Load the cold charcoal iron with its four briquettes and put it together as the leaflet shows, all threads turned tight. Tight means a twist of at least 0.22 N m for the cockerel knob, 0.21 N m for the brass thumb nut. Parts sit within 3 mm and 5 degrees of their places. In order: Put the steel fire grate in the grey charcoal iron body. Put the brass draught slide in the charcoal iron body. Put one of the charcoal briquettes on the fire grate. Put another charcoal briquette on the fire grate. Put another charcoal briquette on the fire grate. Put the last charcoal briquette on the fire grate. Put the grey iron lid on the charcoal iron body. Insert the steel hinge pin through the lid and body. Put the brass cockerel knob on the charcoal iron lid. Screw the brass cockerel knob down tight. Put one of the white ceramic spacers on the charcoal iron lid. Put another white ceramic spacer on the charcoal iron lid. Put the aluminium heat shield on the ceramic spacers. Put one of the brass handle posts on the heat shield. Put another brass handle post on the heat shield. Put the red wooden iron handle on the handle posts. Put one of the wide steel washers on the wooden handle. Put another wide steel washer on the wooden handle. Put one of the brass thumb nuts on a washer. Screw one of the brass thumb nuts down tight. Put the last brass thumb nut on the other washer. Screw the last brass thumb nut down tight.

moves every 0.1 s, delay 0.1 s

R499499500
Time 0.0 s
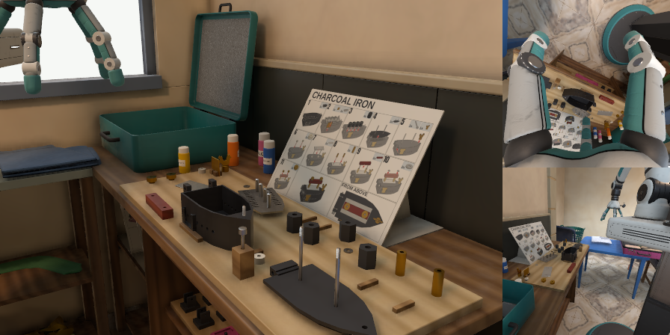C518 R434520411500600500490500600158t500410647i585472647m553573647r447573647l415472647e372395462

R499502500
R499508500e500508500
R499515500e499517501
R499521501e500522500
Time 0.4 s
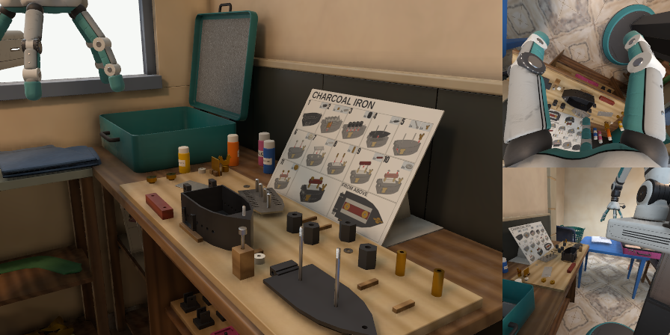C518 R434524411500600500490500600158t500410647i585472647m553573647r447573647l415472647e372399462

R500525501e502522498
R500523500e502521499
R499521500e500520500
R499520500e500520500
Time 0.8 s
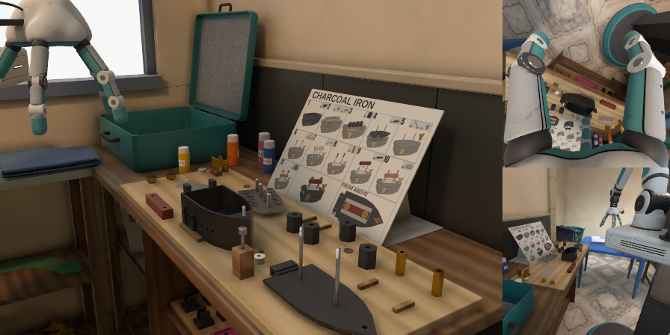C518 R434533411500600500490500600158t500410647i585472647m553573647r447573647l415472647e373406461

R499519500e500520500
R499518500e499520501
R499517500e498520501
R499513501e497519503
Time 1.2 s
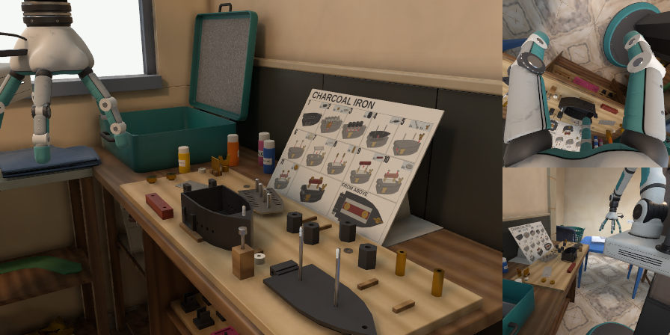C518 R434543411500600500490500600158t500410647i585472647m553573647r447573647l415472647e372417461

R499506501e498511502
R499501500
hold
hold
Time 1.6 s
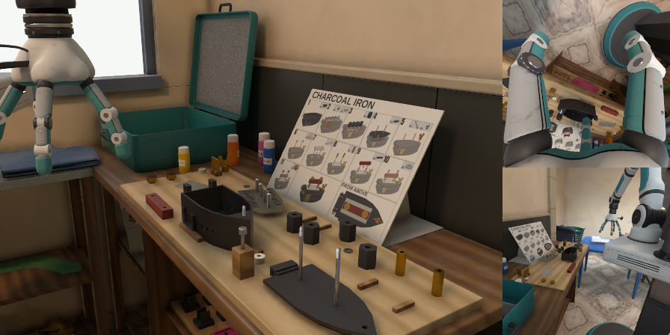C518 R434545411500600500490500600158t500410647i585472647m553573647r447573647l415472647e372420462

hold
hold
B505496500
B516487500
B528477500
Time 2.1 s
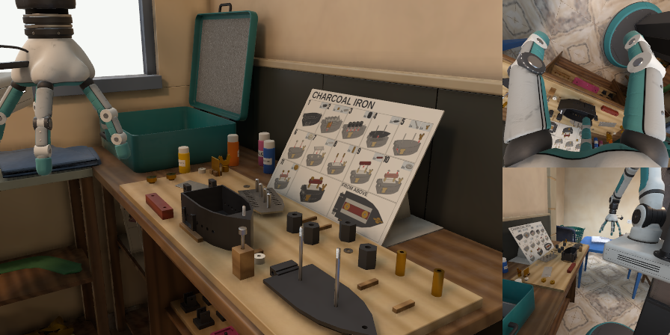C518 R435544410500600500490500600158t500410647i585472647m553573647r447573647l415472647e375420460

B536470500
B540467499
B539468499
B533473500
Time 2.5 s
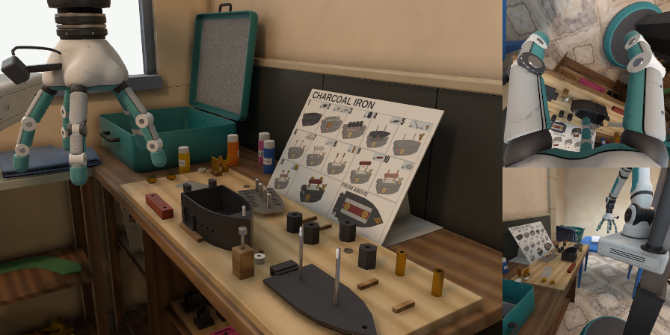C518 R453545397500600500491500600158t500410647i585472647m553573647r447573647l415472647e393420448

B523481500
B511491500
hold
hold
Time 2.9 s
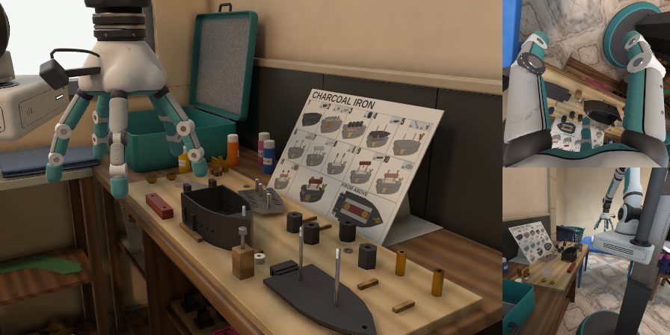C518 R462545391500600500491500600158t500410647i585472647m553573647r447573647l415472647e399420444

hold
hold
hold
hold
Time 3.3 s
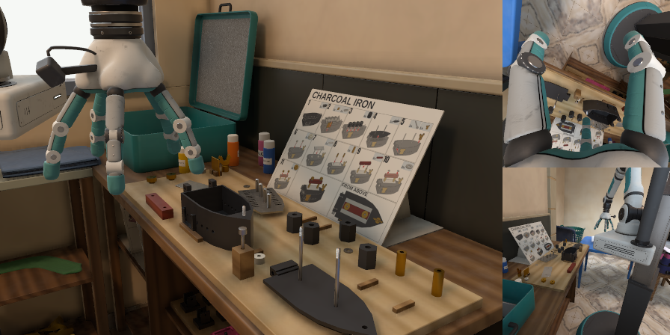C518 R461545392500600500491500600158t500410647i585472647m553573647r447573647l415472647e399420443

hold
R501501508t500501500i499500500m499499500r501499500l501500500
R505504517t500504500i496501500m497496500r503496500l504501500
R510507532500501500500t500508500i493502500m496494500r504494500l507502500
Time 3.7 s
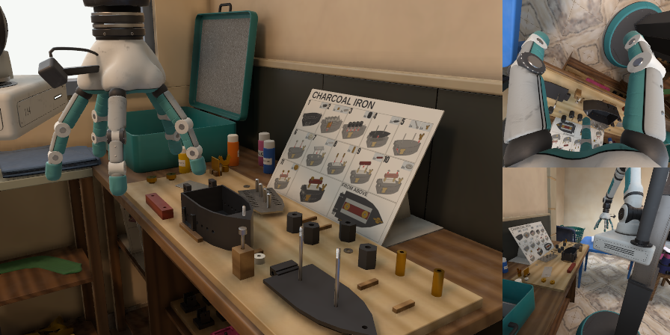C518 R462546394500600500491500600158t500411647i585472647m552572647r448572647l415472647e400420444

R515510545t500510500i491503500m495493500r505493500l509503500
R518512552500502500500t500510500i490503500m494492500r506492500l510503500
R518513555t500508500i490503500m494492500r506492500l510504500
R518514556501502499500t500506500i490504500m494491500r506491500l510504500
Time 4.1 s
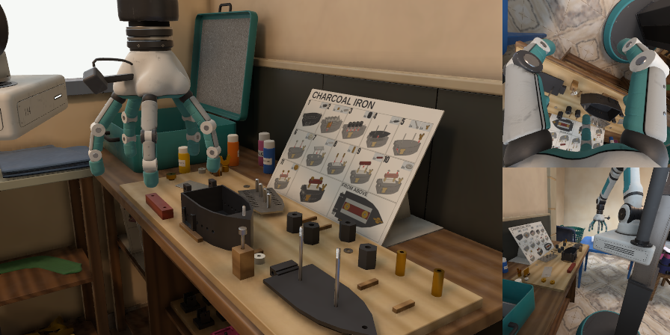C518 R468550411500600500493500600141t500422647i575475647m546564647r454564647l425475647e402420448

R519514555501503499500t500505500i490504500m494491500r506491500l510504500
R518514555501503500500t500506500i490504500m494491500r506491500l510503500
R519513556501502500500t500506500i490503500m493491500r506491500l510503500
R519513556501502499500t500508500i489503500m493491500r507491500l511503500
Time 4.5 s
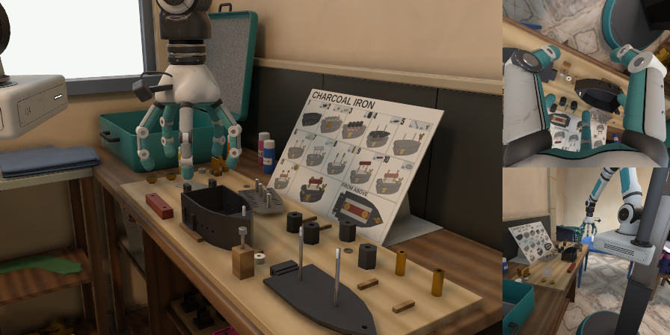C518 R477556436499600500496500600118t500430647i562480647m539553647r461553647l438480647e408421455

R518514556501503499500t500508500i489503500m493491500r507491500l511503500
R519513555501503499500t500509500i489503500m493491500r507491500l511503500
R519513555501503500500t500509500i489504500m493491500r507491500l511504500
R519513555501503500500t500508500i489504500m493491500r507491500l511504500
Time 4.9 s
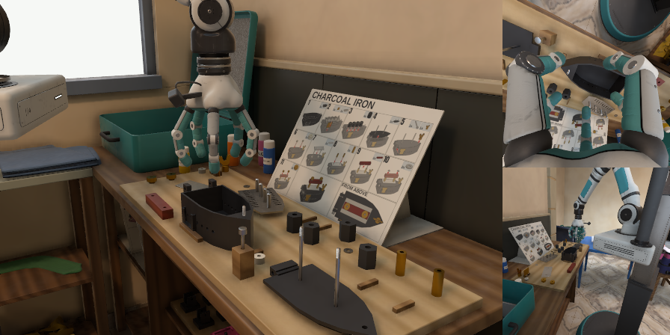C518 R487563464500600499501501600090t500441647i548484647m529541647r470541647l452484647e419426465

R519514555501503499500t500509500i489504500m493491500r507491500l511504500
R519513555501502499500t500510500i489504500m493490500r507490500l511504500
R519513555501502500500t500511500i489504500m493490500r507490500l511504500
R519513555501502500500t500511499i489504499m493490499r507490499l511504499
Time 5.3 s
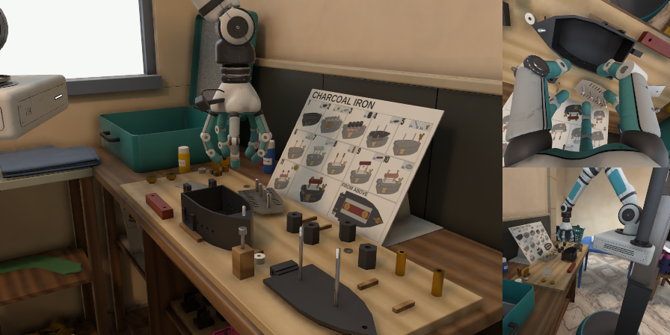C518 R495569489500600499505501600064t500453647i535489647m521530647r479530647l465489647e428433476

R519514555501502499500t500511499i489503499m493490499r507491499l511503499
R518514552501502499500t500511500i489503500m493491500r507491500l511503500
R516513546t500511500i490503500m494491500r506491500l510503500
R510514529501501500500t500511500i495502500m497496500r503496500l505502500
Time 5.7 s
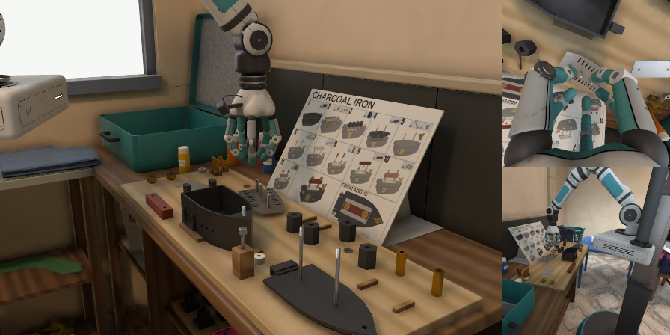C518 R504576513500600499508501600036t500467647i522493647m513519647r487519647l478493647e436443488

R504514512t500511500i495501500m498496500r503496500l505501500
R501508502t500510500m499498500r501498500
Rt500505497i490503495m494491495r506491495l510503495
R499499499500500499500t500501500i499501500m499499500r500499500l501501500
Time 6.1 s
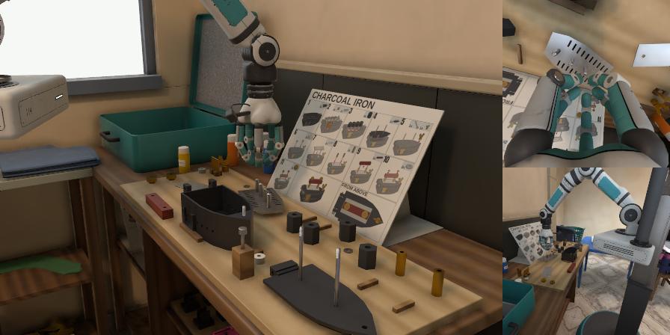C518 R506581518499600500508500600020t500481647i516494647m510514647r490514647l484494647e438447490

Rt500501500i501500500m500501500r500501500l499500500
Rt500507498i493503496m496494496r505494496l507503496
Rt500500501i502499501m501502501r499502501l498499501
Rt500499500i501500500m501501500r499500500l499500500
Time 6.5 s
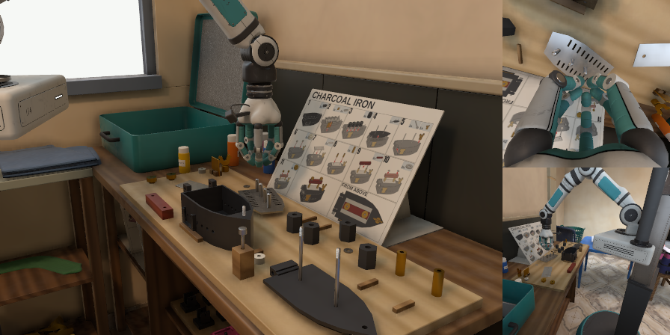C518 R506581519500600500508500600013t500483645i513496645m508511645r492511645l487496645e438447490

Rt500498501i505499502m503504502r497504502l495499502
R499498499t500500501
R498498498
hold
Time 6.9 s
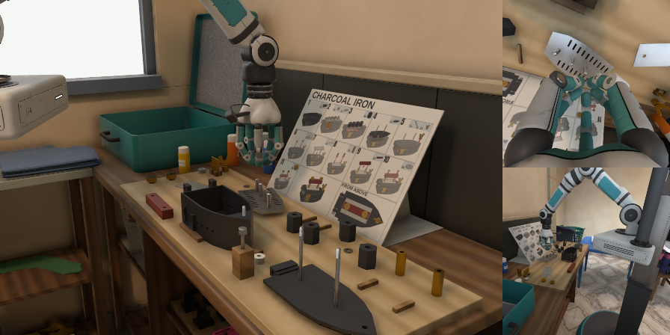C518 R506580518500600500508500600017t500483647i515495646m510513646r490513646l485495646e438446490

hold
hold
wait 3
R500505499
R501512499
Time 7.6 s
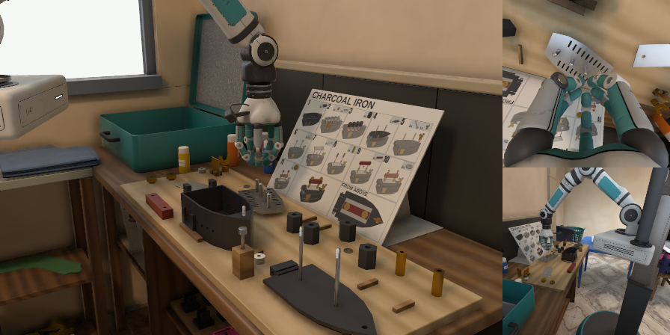C518 R506581518500600500508500600018t500483647i516495646m510513646r490514646l484495646e439447490

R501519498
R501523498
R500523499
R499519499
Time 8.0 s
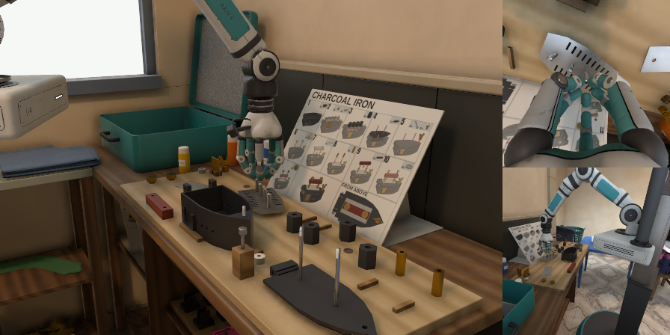C518 R506590518500600500508500600018t500483647i516495646m510513646r490514646l484495646e442451491

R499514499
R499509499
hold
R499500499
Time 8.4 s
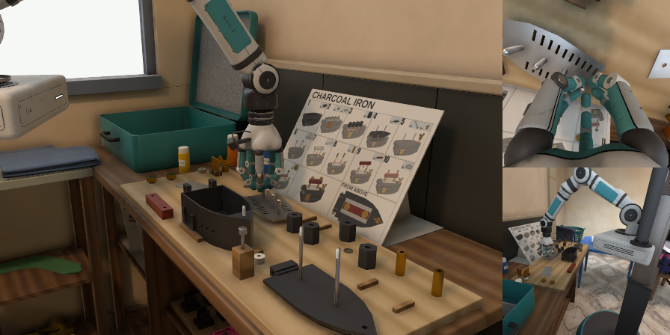C518 R506596518500600500508500600018t500483647i516495646m510513646r490514646l483495647e445456492

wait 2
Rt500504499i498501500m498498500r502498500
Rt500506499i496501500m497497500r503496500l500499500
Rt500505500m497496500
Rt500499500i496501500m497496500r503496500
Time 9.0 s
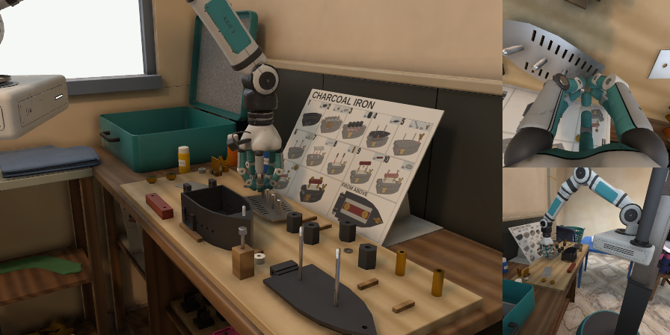C518 R506596518500600500508500600011t500486647i513496646m508511647r492511647l483495647e445456492

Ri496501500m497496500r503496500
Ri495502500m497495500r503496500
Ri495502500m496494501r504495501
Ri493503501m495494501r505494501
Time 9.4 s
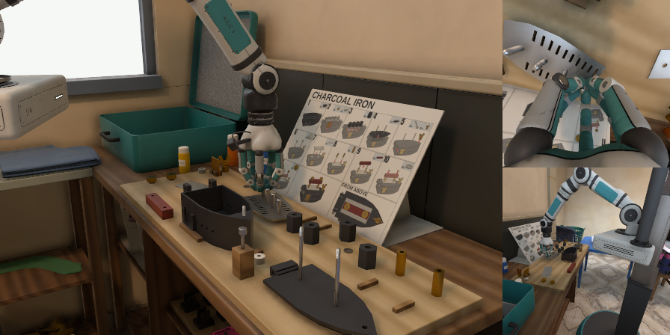C518 R506596518500600500508500600009t500484647i510496648m506508649r493508649l483494647e445456492

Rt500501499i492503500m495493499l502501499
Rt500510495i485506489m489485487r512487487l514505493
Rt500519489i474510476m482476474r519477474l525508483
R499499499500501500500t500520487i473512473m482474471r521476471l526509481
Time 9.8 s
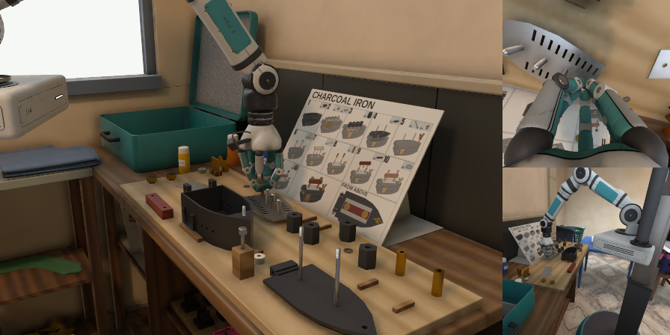C518 R506596518500600500508500600004t500486646i506495648m504506649r493505649l486495646e445456492

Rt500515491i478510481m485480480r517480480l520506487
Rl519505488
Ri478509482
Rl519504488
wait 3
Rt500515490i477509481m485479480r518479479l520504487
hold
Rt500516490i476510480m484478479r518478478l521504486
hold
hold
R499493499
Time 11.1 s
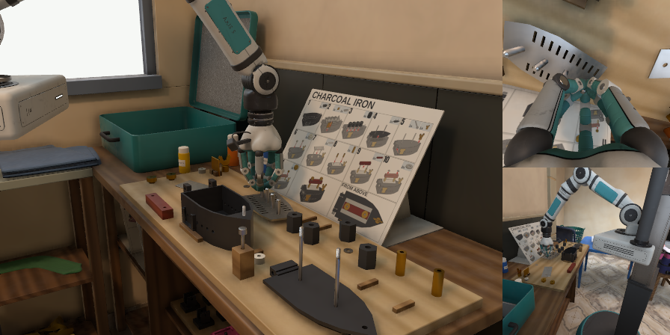C518 R506596518500600500509500600003t500487645i506496646m504506647r494505647l487496644e445456492

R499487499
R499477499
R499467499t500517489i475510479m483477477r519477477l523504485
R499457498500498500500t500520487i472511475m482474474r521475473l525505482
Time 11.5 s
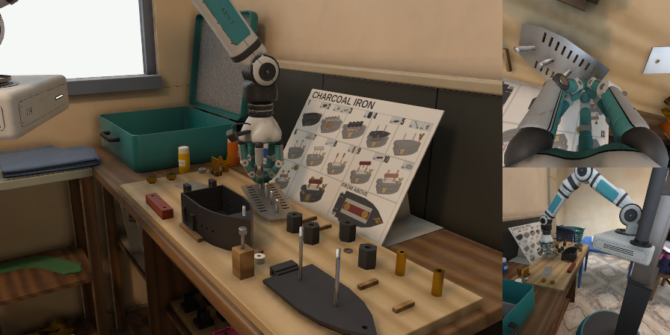C518 R506587518500600500509500600003t500487645i506496646m504506647r494505647l487496645e441450491

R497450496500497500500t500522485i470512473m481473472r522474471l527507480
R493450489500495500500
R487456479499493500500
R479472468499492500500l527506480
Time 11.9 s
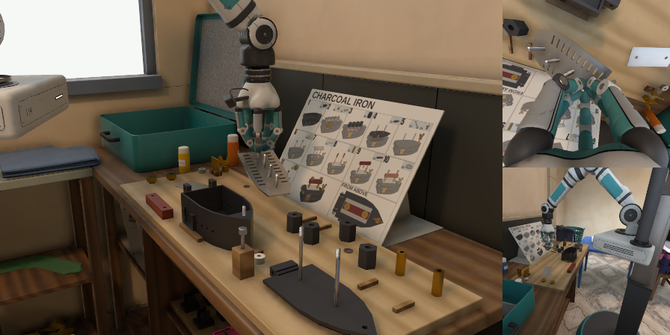C518 R504569515500600501503499600003t500486646i506495646m504505647r494505647l487496645e434441487

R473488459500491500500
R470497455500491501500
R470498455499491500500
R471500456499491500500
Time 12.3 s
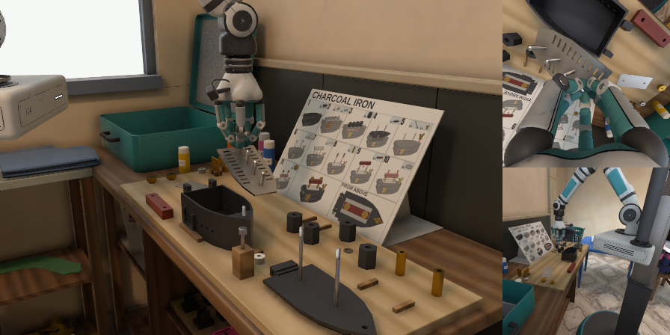C518 R491565495500600501488499599003t500486646i506495646m504505646r494505647l487495645e422429476

R472503458499492500500
R478509466499494500500
R484513477
R492513488499499500500l527505481
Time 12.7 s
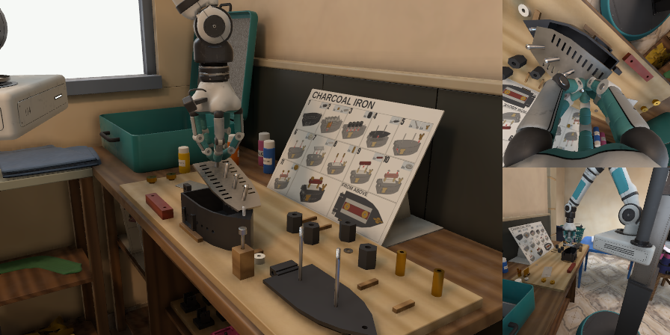C518 R481569481500600501479499598003t500487645i506496646m504505647r494505647l487496644e419426470

R498510495
R501506497
R502503496r522472470l526503482
hold
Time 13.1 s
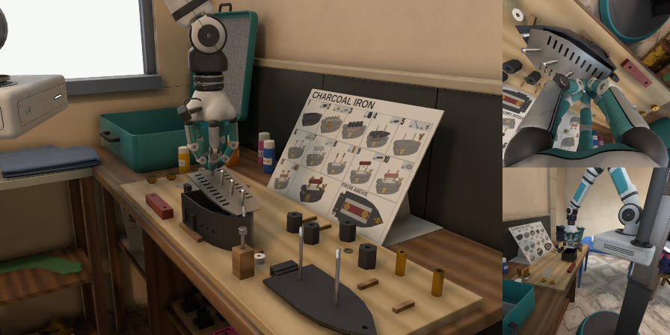C518 R480571481500600501478499598003t500488645i507497646m504506647r494506647l488497644e420427470

Rm480472471r521472471l527507479
hold
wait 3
R501500497499501499500
R499499499499502499500
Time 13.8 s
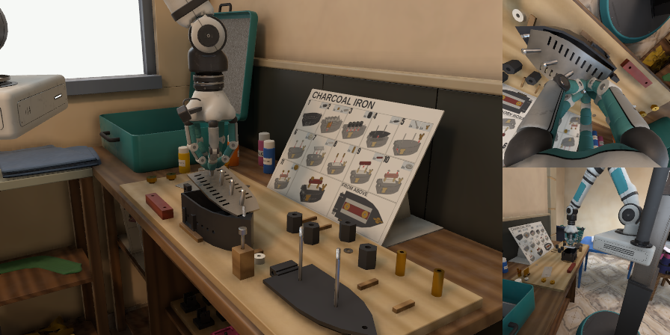C518 R480571480500600501479499598003t500488645i507497646m504506647r494507647l488498644e420427470

R497499500499503500500
R496498501499503500500
R497497501
hold
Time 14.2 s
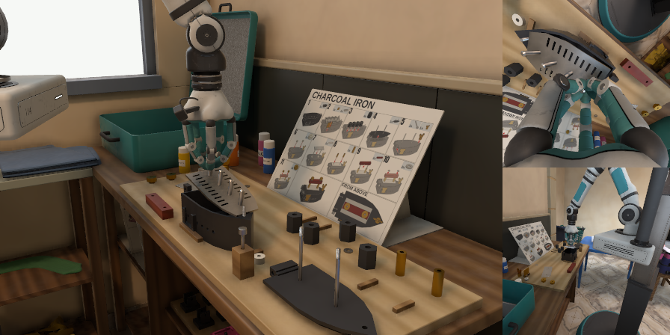C518 R479571481500600500482500598003t500488645i506496646m504506647r494506647l487497644e419426471

Rr521473472l527507479
hold
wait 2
R499499499
hold
